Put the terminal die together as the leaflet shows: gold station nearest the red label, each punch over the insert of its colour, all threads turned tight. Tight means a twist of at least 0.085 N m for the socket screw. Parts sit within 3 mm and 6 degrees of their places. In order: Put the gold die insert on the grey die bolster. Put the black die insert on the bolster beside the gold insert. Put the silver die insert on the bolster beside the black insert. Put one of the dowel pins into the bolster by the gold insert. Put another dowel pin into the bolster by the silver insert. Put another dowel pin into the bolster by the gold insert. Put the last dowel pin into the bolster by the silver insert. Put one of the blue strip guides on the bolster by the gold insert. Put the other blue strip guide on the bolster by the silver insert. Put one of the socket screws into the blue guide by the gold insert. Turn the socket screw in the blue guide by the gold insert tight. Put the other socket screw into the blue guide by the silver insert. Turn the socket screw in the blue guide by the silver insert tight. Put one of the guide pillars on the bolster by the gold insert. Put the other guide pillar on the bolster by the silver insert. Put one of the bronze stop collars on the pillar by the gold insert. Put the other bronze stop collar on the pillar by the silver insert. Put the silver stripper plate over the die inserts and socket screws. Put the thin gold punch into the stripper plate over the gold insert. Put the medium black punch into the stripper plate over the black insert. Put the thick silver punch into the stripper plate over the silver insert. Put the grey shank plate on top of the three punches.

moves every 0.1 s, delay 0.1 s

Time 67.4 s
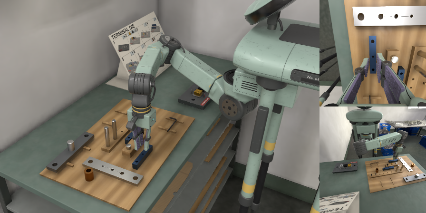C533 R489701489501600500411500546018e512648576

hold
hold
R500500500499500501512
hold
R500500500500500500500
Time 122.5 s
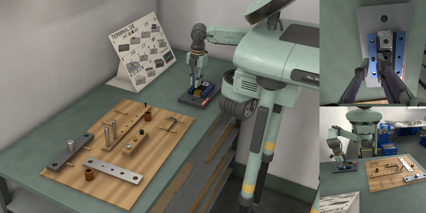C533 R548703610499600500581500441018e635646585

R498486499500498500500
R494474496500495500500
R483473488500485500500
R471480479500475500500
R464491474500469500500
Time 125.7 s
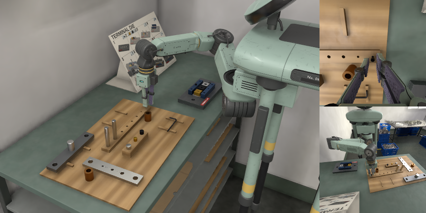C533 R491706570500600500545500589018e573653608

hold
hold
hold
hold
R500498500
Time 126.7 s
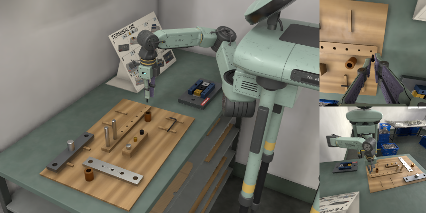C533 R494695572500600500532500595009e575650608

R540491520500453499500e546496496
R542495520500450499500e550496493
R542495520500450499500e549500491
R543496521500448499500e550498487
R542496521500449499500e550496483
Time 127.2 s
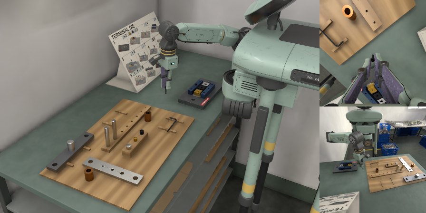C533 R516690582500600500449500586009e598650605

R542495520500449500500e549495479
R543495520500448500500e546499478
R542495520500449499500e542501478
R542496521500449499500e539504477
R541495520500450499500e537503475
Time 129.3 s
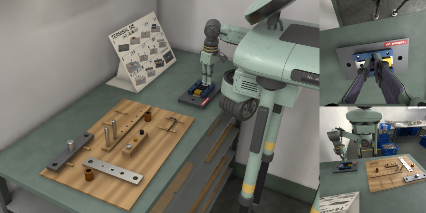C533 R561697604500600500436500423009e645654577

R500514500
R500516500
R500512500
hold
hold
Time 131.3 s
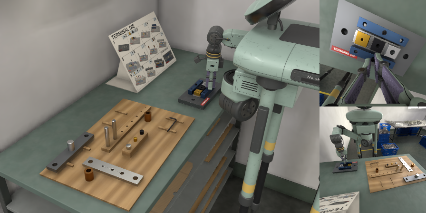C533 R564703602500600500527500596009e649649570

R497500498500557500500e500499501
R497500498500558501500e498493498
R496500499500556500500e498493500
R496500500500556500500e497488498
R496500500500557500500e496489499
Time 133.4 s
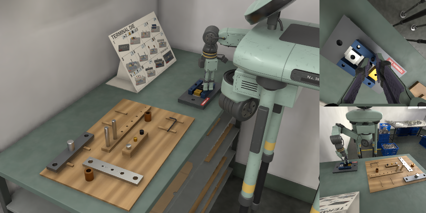C533 R561703602501600499517499401016e645644572

R501497498500446500500
R502499498500441500500e504530510
R502500498500440500500e503521506
R503500498500440500500e503512501
R504500499500441500500e504500495
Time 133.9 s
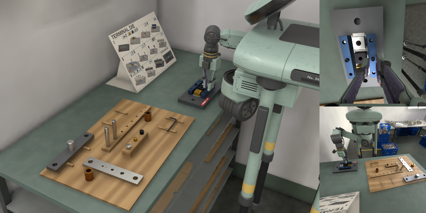C533 R562703601501600500587500451016e647655575

R504500500500440500500e503504497
R503500501500439500500e503501497
R502500501500439500500e502504499
R503500502500440500500e502499497
R502500503500440500500e502500498
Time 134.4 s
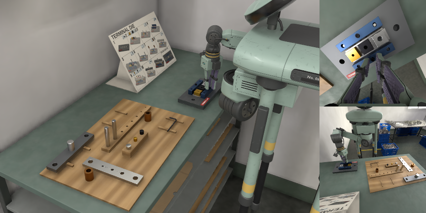C533 R563702601500600501584500554016e648656574

R502500503500440500500e500499499
R501501503500441500500e500504501
R500500503500440500500e500502501
R499500503500440500500e499496500
R499500503500439500500e498499502
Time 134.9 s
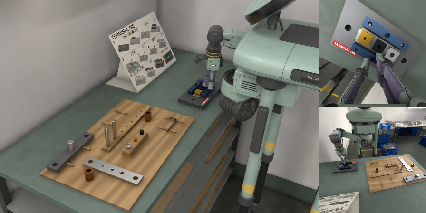C533 R564703603499600500491500600016e649657574

R499500503500440500500e497497502
R498500502500440500500e496502505
R497500501500441500500e497498503
R496500501500440500500e497503505
R497499501500440500500e497497503
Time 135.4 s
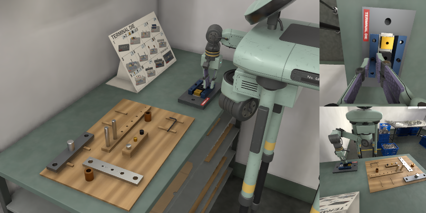C533 R563703604499600499408500538016e648657575

R497500500500439500500e497498503
R497500499500439500500e498495501
R497501498500453500500
R499500499500476500500
hold
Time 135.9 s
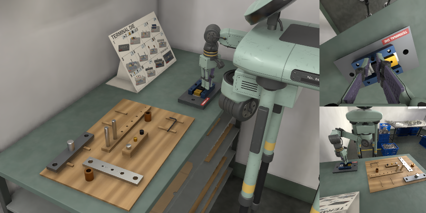C533 R562702604500600499420500440016e646656577

hold
R500500500500500500500
hold
hold
R500500500500500500484
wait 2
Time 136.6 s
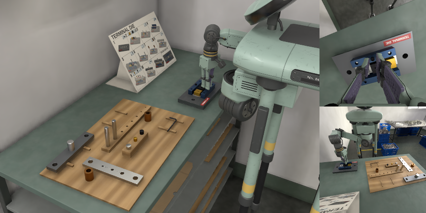C533 R562703604500600499424500435014e646657577

hold
hold
hold
R500500500500513500500e501491496
R501500501500537500500
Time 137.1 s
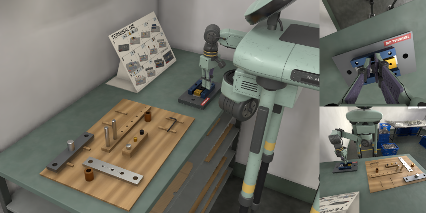C533 R562703604500600499422500437008e646657577

R502500501500553500500
R503500501500558500500e502474485
R503500500500560500500
R503500499500560500500e502489491
R502500498500560500500e502501497
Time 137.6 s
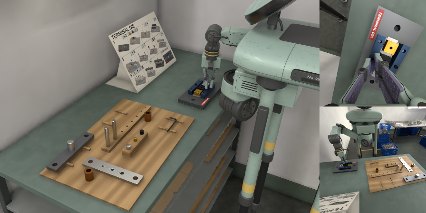C533 R563703604499600499404500529008e647645571

R502500498500560500500e503508500
R501500497500560500500e503511502
R501500497500561500500e503511502
R500500497500560500500e502508502
R499500497500561500500e501506502
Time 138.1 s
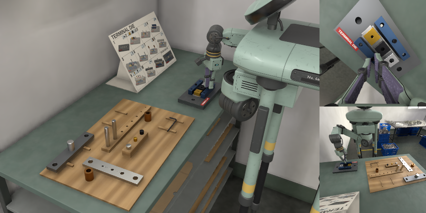C533 R564703603499600500482500598008e649648570

R498500497500559500500e500501501
R498500497500560500500e499500501
R497500498500561500500e499499501
R497500498500560500500e498491498
R496500499500560500500e499494500
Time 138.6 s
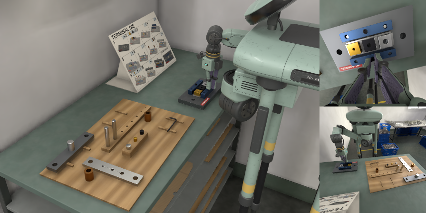C533 R564703601500600500579500561008e649649570

R496500500500559500500e497490499
R496500500500561500500e497494501
R496500501501561500500e497497503
R496500502501560500500e497500504
R497500502500560500500e497501504
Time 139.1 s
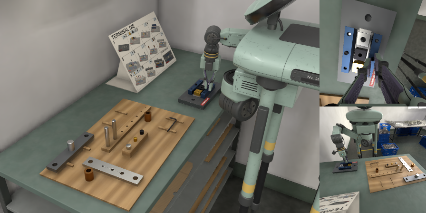C533 R562703601501600500591499458008e647645570

R497500503500560500500e497497502
R498500503500560500500e498500503
R499500503500548500500e499500502
R499500502500524500500
hold
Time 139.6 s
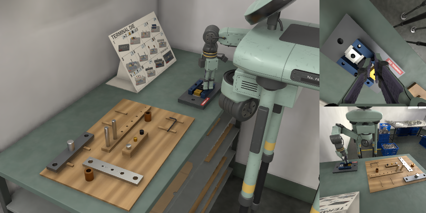C533 R561703602501600499518499402008e646645572

hold
R500500500501500500510
R500500500501500500508
hold
hold
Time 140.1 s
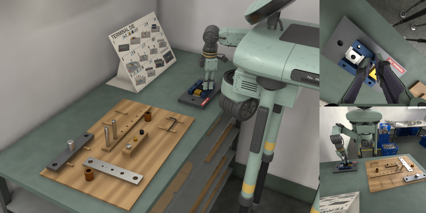C533 R561703602501600500516500401016e645644572

R500500500500496500500
R500500499500475500500
R501500497500453500500
R502500497499442500500e504529510
R502500498500440500500
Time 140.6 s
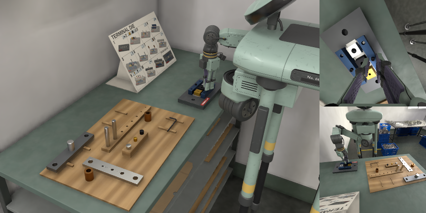C533 R561703602501600500557500418016e646648573

R502500499500440500500e503514503
R503500499500441500500e502503498
R504500499500440500500e502500496
R504500500500441500500e503504497
R503500501500440500500e502502498
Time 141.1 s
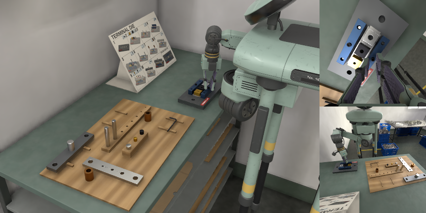C533 R563703601500600501599500512016e648656574

R502500501500439500500e502499497
R502500502500440500500e501502499
R502500503500440500500e501499498
R501500503500439500500e501504501
R501500503500441500500e500500500
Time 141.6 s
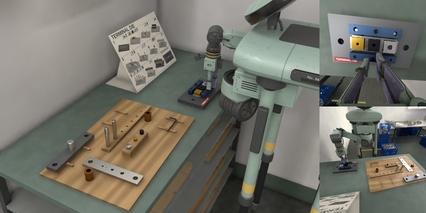C533 R564703602499600500534500594016e649657573

R500500503500441500500e500501501
R500500503500439500500e499496500
R498500503500440500500e498502504
R498500503500440500500e497498503
R497500502500440500500e497498503
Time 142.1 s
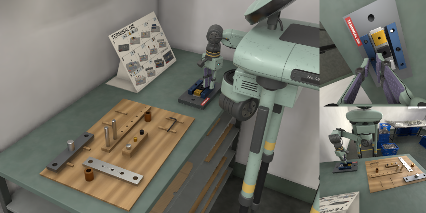C533 R564703604499600499433500574016e648657574

R497500501500439500500e497497503
R497500501500440500500e497500504
R497500501500441500500e497500504
R497500499500440500500e498496501
R497500498500444500500e499498501
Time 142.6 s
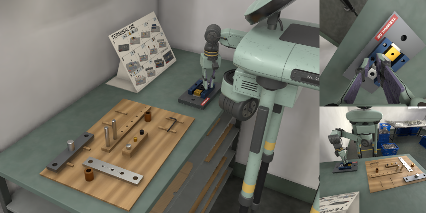C533 R562703604500600499403500474016e647656576

R498500499500464500500
hold
hold
hold
R500500500500500500484
hold
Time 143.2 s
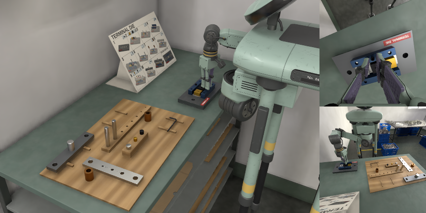C533 R562703604500600499423500437016e646657577

hold
hold
hold
hold
R501500500500513500500
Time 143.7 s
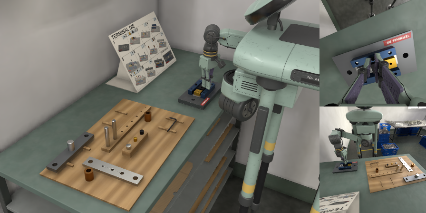C533 R562703604501600499423500436008e646657577

R502500500500536500500e502483491
R503500500500553500500
R503500500500559500500
R503501499500560500500
R503501498500560500500e502488490
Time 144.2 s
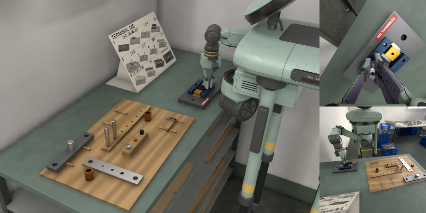C533 R563703604500600499400500497008e647649573

R502501498500560500500e502497495
R502501497500560500500e503506499
R501501497500560500500e503511502
R500501497500561500500e503511503
R499501496500560501500e502509502
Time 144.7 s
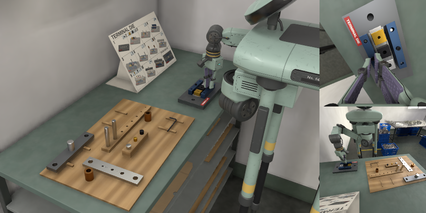C533 R564703603500600500452500588008e648647570

R499501496500561501500e502507501
R498501497500560501500e500503501
R497500497500559500500e499498501
R496500498500560500500e499497501
R496500498500559501500e498492498
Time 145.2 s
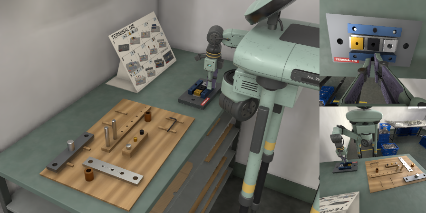C533 R564703602500600501556499583008e649649570

R496500499500560501500e497496501
R496501500500561501500e497490498
R496501501500561500500e496494502
R496501501500560500500e496493501
R496501502500560500500e497499504
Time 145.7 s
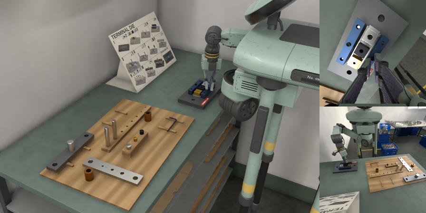C533 R563703601500600500599500490008e647645570

R497500503501559500500e497499503
R497500503501560500500e498500503
R498501504500561500500e498504505
R499500503500548500500e499503504
R500500502500524500500
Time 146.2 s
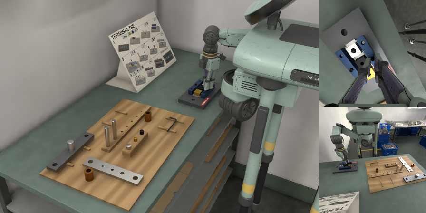C533 R561703602501600500537499407008e646645572

hold
R500500500500501500500
hold
hold
R500500500500500500510
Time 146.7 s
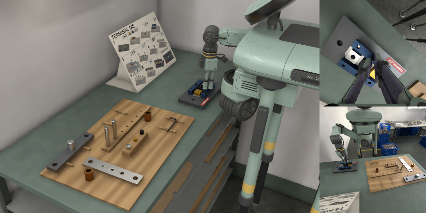C533 R561703602501600499516499401008e646645572

R500500500500500500508
hold
hold
R500500499500487500500
R501500498500463500500
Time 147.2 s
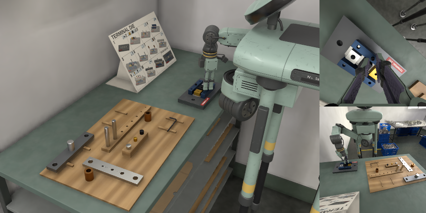C533 R561703602501600499516499401016e646645572

R501500498500446500500
R502500498500442500500
R503500498500440500500e503521505
R503501498500439500500e503512501
R503500499500441500500e503500496
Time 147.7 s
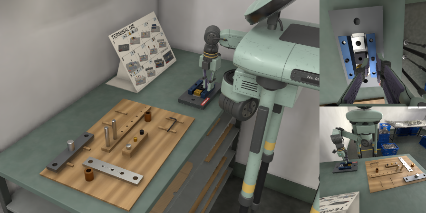C533 R562703601501600500587500450016e647655575

R503500500500440500500e503502497
R504500501500441500500e504499495
R503500501500440500500e504505498
R503500501500440500500e501501498
R502500502500439500500e502501498
